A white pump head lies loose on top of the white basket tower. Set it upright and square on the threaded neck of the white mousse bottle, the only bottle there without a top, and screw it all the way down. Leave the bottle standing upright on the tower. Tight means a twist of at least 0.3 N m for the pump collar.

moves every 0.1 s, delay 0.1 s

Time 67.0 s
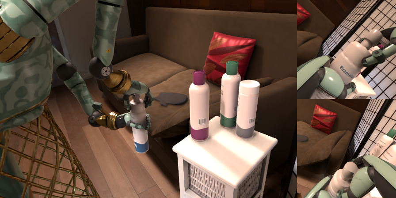C526 R483579402484592535595506529038t506514604i519565605m504566606e478486378 L488595395557499418418500443003t514474601i517454601m504462602e417560444

R499499501
hold
Lt501488497i500506498m500504498
L498500501t500499500i500501500m500501500
Rt519529492i497483496 Lt500501500i500499500m500498500
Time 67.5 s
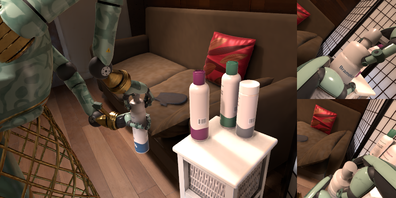C526 R483579402483592535595506530039t507514604i519566606m503566605e478486378 L488594395557499418418500443004t514475601i517453601m503462602e417560444

L498500501t500502500i500497500m501497500
Rt513529491m500491498 L498500501t499501500i500497500m500496500
R498499500500502500500t507528492 L498500501t499505501i500492502m500488501
L498500501t498516502i500479503m500475502
Rt500526492 Lt498526502i500465502m500471503
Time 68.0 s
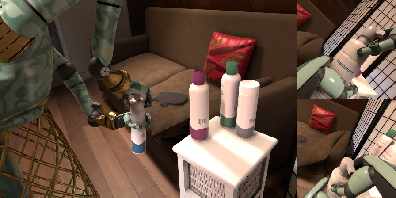C526 R483579402485592535596505527037t523516604i516567605m502563604e478487379 L487595396559499419419500441025t514484603i517442604m503450604e416561445

L499499501t498528500i500464498m500472502
Rt496526493 L499499501t498524497i500485499m500481500
L495499506i500502500
Rt496526493 L488499515t500506498i500509501
Rt495524494i501482497m502493499 L483499522t500496501m500498500
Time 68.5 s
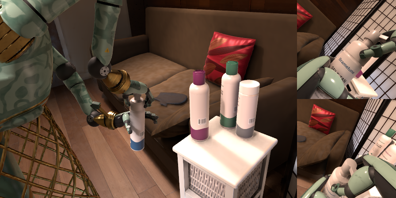C526 R483579402485592535596505527037t521515605i516567605m501563605e478487379 L485595399559499419419500441081t512515601i517417605m503420605e414561449

Rt495518496i501486498m502495499 L480500526t501489503i500502500e485498524
Rt495519496e504501494 L482500522t501488503
Re510502484 L490499511
Ri500487498e514505476 Lt500495501
Re514506474 L500500499
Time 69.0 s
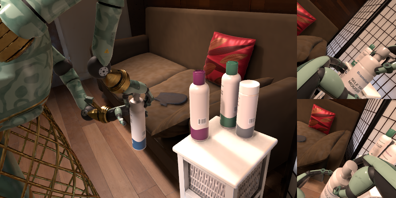C526 R483579403485592535596505527039t514514605i517567605m503564605e482488373 L479595408559499419419500441071t513503604i517419605m503420605e409560457

Re513508474
R503498500501501500500e509505478 L497500503
R511493502500505500500e502496487 L490500512
R520487503500511499500 L486500518
R527482504500517499500 L486500518
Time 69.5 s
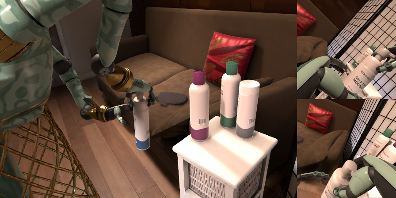C526 R487577403487592536597506522039t514514605i517567605m503564605e485489364 L476595411559499419419500441070t513502605i517419605m503420605e408559459

R534478504499523498500t500521495i500486498m501492499 L489499513
R541475504498530498500t500524494i500484497m501492498 L494499506
R543474505498533498500t501526493i500483497m501490498 L498500501
R540475505498532498500t502527492i499482496m501490497
R537477505498529498500e481495525
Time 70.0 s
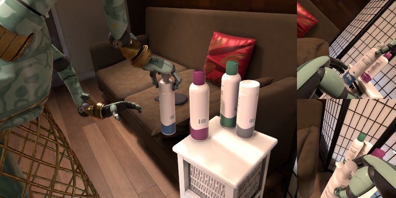C526 R511564405509594534594503466038t512514605i518567605m503565606e473475374 L473595416559499419419500441070t513502605i517419605m503420605e405558463

R533479505499524498500
R529482503499519498500
R525486499499515499500
R520491494500510500500
R514495490500505499500
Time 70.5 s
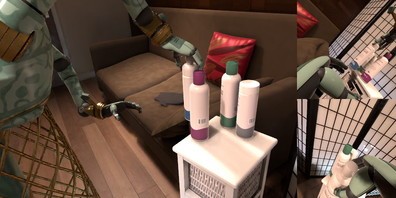C526 R527555406521594527577501437038t512514605i518566605m503564605e473477377 L473595416559499419419500441070t513502605i517419605m503420605e405558463

R508497490
R503499494
hold
hold
hold
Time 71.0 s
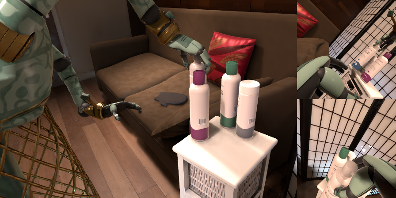C526 R530555404522594527576500435038t512514605i518566605m503564605e474477375 L473595416559499419419500441070t513502605i517419605m503420605e405558463

R502499496
R505499491
R507500489499500500500
R509500488498500500500
R509500488
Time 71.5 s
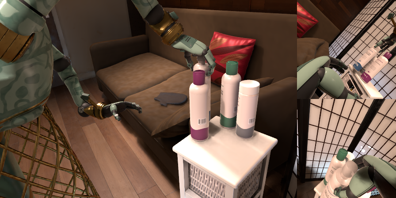C526 R533555400522594525576500436038t512514605i518566605m503564605e475478374 L473595416559499419419500441070t513502605i517419605m503420605e405558463

R507500488499500500500
R506500489
R506500491498500499500
R503503494
R501505497
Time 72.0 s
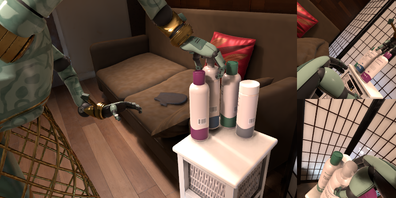C526 R537556395522595523576498436038t512514605i518566605m503564605e478479371 L473595415559499419419500441070t513502605i517419605m503420605e405558463

R499504498
R498503499
R498502500
R498501500
hold
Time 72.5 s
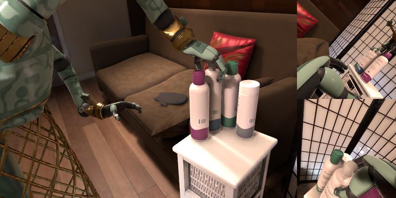C526 R538558394523595523576497436038t513514605i518566605m503564605e478480371 L473595416559499419419500441070t513502605i517419605m503420605e405558463

hold
hold
R499502499t501514498i499491499m500495499
Rt499500500i500499500m500499500
Rt500498500i500501500m500501500
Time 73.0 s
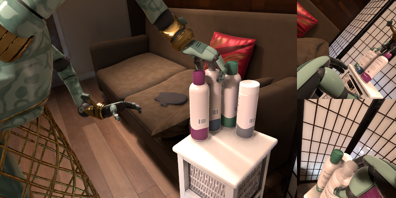C526 R538558394523595523576497436040t513513605i518567605m503565605e479481371 L473595416559499419419500441070t513502605i517419605m503420605e405558463

Rt500498500i500503500m500503500
Rt500497500i500504500m500504500
Rt500492500i500508500m500508500
Rt500492500i500508500m500507500
R498499500
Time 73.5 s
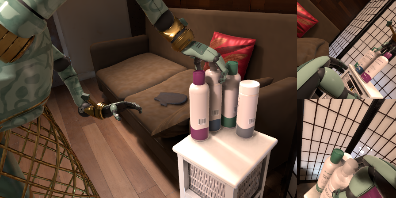C526 R538558394522595523576497436055t513506605i518575605m503572605e479481371 L473595416559499419419500441070t513502605i517419605m503420605e405558463

Rt500498500i500501500
Ri500497500
R498496498
R496488496
R493480494
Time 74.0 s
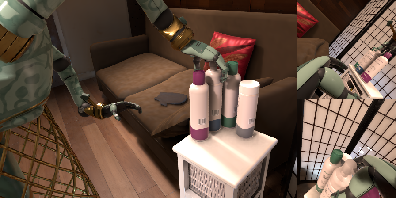C526 R537556394522595523576497436058t513504605i518574605m503574605e478479370 L473595416559499419419500441070t513502605i517419605m503420605e405558463

R491474493
R489471492
R486472491500500501500
R485475491
R485478492e487485491
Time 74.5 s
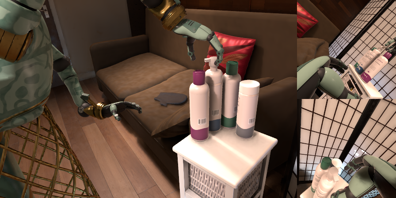C526 R531541390522595523577498436057t513504605i518574605m503574605e471468362 L473595415559499419419500441070t513502605i517419605m503420605e405558463

R486482493
R488485495
R492489497
hold
hold
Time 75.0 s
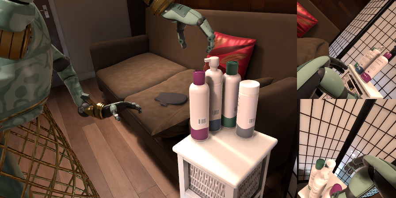C526 R526534387522595523576498436057t513504605i518574605m503574605e466463359 L473595415559499419419500441070t513502605i517419605m503420605e405558463

hold
R498500499
hold
hold
hold
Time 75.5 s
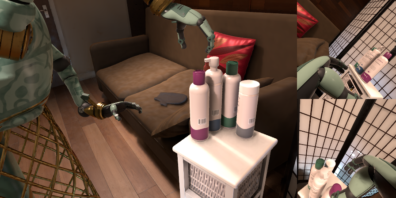C526 R526534387522595523576498436057t513504605i518574605m503574605e466463358 L473595415559499419419500441070t513502605i517419605m503420605e405558463

R499500500
hold
hold
hold
hold
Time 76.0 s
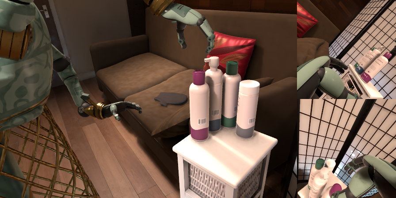C526 R526534387522595523576498436057t513504605i518574605m503574605e466463359 L473595416559499419419500441070t513502605i517419605m503420605e405558463

hold
hold
hold
hold
hold
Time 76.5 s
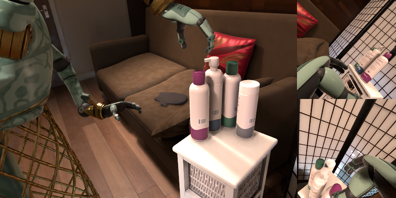C526 R526534387522595523576498436057t513504605i518574605m503574605e466463359 L473595416559499419419500441070t513502605i517419605m503420605e405558463

done
